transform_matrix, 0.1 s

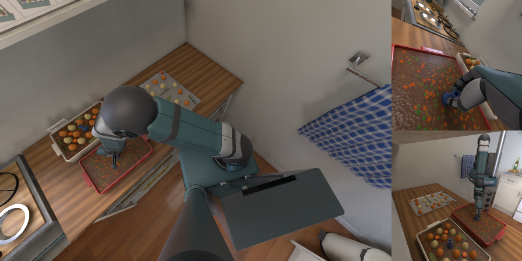R 240 561 72, -1 6 -100, 37 93 5, 11, tips 15 31 125, 21 58 125, 4 56 125. Base. Camera -6 159 790, 35 -9 -93, -25 -97 0
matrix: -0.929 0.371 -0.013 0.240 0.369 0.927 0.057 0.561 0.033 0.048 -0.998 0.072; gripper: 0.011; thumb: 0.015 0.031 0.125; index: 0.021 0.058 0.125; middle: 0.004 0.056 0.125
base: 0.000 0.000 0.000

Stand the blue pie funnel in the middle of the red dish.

matrix: -0.929 0.370 -0.014 0.239 0.369 0.928 0.056 0.561 0.034 0.047 -0.998 0.072; gripper: 0.012; thumb: 0.015 0.029 0.125; index: 0.022 0.059 0.125
base: 0.000 0.000 0.001
